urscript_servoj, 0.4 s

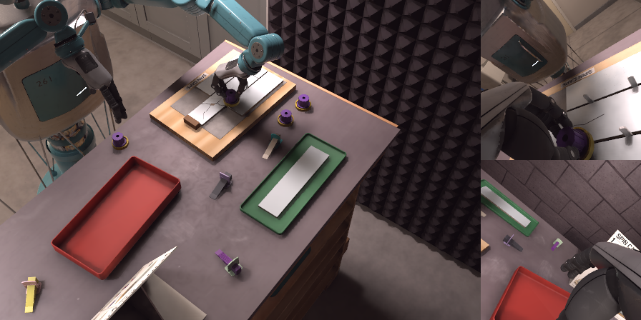R joints 129 18 -79 96 -99 98 -103, 508 -28 249, 0 0 -100, 100 0 0, 96, tips 15 -12 123, 21 106 124, 4 106 125. L joints 118 26 -133 38 149 -112 -143, 547 317 64, 0 0 -100, 86 51 0, 20, tips 15 -29 124, 24 -64 125, 6 -64 124. Torso joints 224. Base. Camera 1371 -375 1130, -47 40 -79, 69 73 -3
servoj([2.2433, 0.3067, -1.3851, 1.6731, -1.7250, 1.7172, -1.8018]) # right
rq_move(0) # right
set_thumb([0.015, -0.012, 0.123]) # right
set_index([0.021, 0.106, 0.124]) # right
set_middle([0.004, 0.106, 0.125]) # right
servoj([2.0585, 0.4494, -2.3198, 0.6606, 2.5980, -1.9596, -2.4945]) # left
rq_move(202) # left
set_thumb([0.015, -0.029, 0.124]) # left
set_index([0.024, -0.064, 0.125]) # left
set_middle([0.006, -0.064, 0.124]) # left
set_torso([0.224])
set_base([0.000, 0.000, 0.0000])

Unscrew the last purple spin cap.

servoj([2.2444, 0.3060, -1.3848, 1.6694, -1.7247, 1.7173, -1.8049]) # right
servoj([2.0524, 0.8098, -1.9836, 1.0555, 2.4831, -1.5505, -1.6703]) # left
rq_move(242) # left
set_thumb([0.017, -0.049, 0.117]) # left
set_index([0.022, -0.054, 0.122]) # left
set_middle([0.006, -0.055, 0.121]) # left
set_base([0.000, 0.000, -0.0001])
